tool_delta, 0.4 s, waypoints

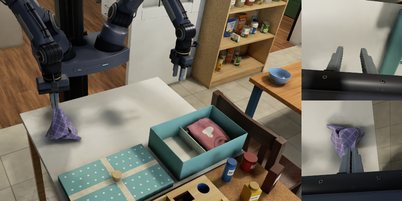R -298 757 970, 0 100 0, -90 0 -43, 2. L 204 751 1255, 0 100 0, 56 0 -83, 35. Base. Camera 945, 6 58 81, 99 -10 0

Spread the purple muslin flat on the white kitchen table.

R490480452500500536501 L500500500500500500500
